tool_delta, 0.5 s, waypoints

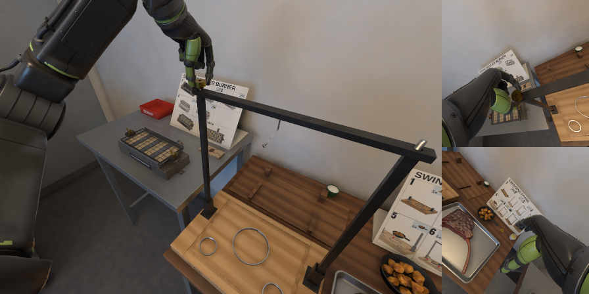R 601 291 -91, 0 100 0, 36 0 93, 96, tips 15 -12 123, 21 106 124, 4 106 125, -13 107 122, -28 104 102. L -49 139 438, 1 100 1, -40 1 -92, 10, tips 5 -30 124, 25 -64 125, 7 -45 69, -10 -42 62, -22 -40 56. Base. Head 16 37. Camera 1441, 0 60 80, 100 0 0

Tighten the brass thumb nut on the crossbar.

R500500500t500500500i500500500m500500500r500500500 L500500501500500500497t491498500i507503500m500500499r500500499l501500499 E500500
